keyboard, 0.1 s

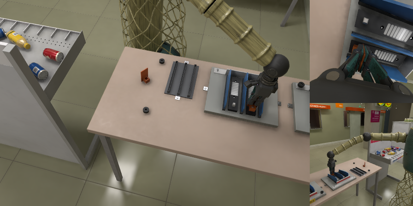R 448 910 627, 0 100 0, 24 0 97, 3. Base. Camera 990, 0 83 56, 100 -1 0

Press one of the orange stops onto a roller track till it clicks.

> f3 x3
